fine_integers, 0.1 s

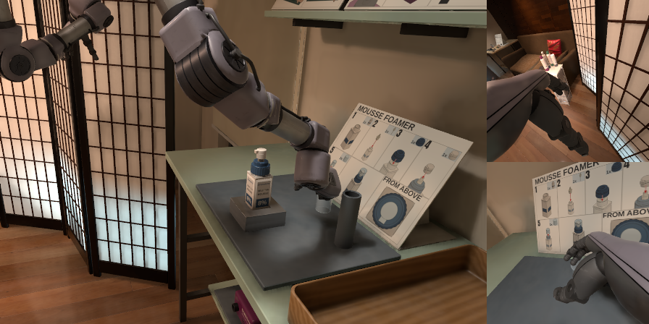R 439 -468 87, 44 60 -67, 81 -59 1, 55, tips 15 12 125, 24 82 126, 5 82 125, -11 40 66, -27 37 59. L 410 416 344, 34 7 -94, 21 -98 0, 96, tips 15 12 123, 26 -105 124, 5 -106 125, -16 -106 122, -40 -102 103. Base. Camera -448 -784 495, 80 48 -36, 53 -85 6
43865,-46793,8707,-22950,-11732,-10263,5494,1533,1161,12463,2363,8154,12555,500,8154,12513,-1133,4045,6635,-2699,3732,5901,40984,41556,34389,-30388,-3189,-5503,9600,1503,1199,12308,2592,-10543,12443,500,-10620,12530,-1612,-10635,12168,-3973,-10203,10318,0,0,0

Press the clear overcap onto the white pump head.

44009,-47074,9255,-23191,-11933,-9712,5497,1538,1144,12462,2333,8141,12555,500,8148,12515,-1135,4044,6644,-2726,3725,5909,40986,41568,34397,-30386,-3191,-5510,9600,1500,1195,12310,2592,-10540,12445,500,-10616,12531,-1612,-10634,12168,-3972,-10201,10319,6,-15,-2
